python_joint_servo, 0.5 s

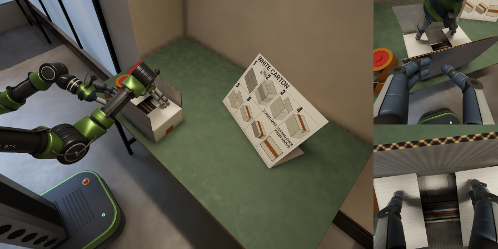R joints -11 26 80 37 -84 90, 676 -47 114, 34 1 -94, 11 -99 3, 126, tips 0 -75 146, 12 74 147, -12 74 146. L joints -22 -11 125 39 -66 76, 505 -4 181, 75 -21 -62, -27 -96 0, 20, tips 0 19 145, 12 -18 146, -12 -18 147. Torso joints 629. Base. Camera 358 -689 855, 36 46 -81, 78 -62 0
right.servo_j([-0.188, 0.448, 1.399, 0.646, -1.473, 1.575])
right.gripper.move(0.126)
right.move_thumb(0.000, -0.075, 0.146)
right.move_index(0.012, 0.074, 0.147)
right.move_middle(-0.012, 0.074, 0.146)
left.servo_j([-0.383, -0.185, 2.177, 0.678, -1.148, 1.329])
left.gripper.move(0.020)
left.move_thumb(0.000, 0.019, 0.145)
left.move_index(0.012, -0.018, 0.146)
left.move_middle(-0.012, -0.018, 0.147)
torso.move(0.629)
base.move(0.000, 0.000, 0.000)

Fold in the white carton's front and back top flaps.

right.servo_j([-0.188, 0.450, 1.387, 0.643, -1.468, 1.572])
right.move_thumb(0.000, -0.075, 0.145)
left.servo_j([-0.305, -0.067, 2.001, 0.753, -1.145, 1.223])
left.move_index(0.012, -0.019, 0.147)
base.move(0.000, 0.000, 0.001)
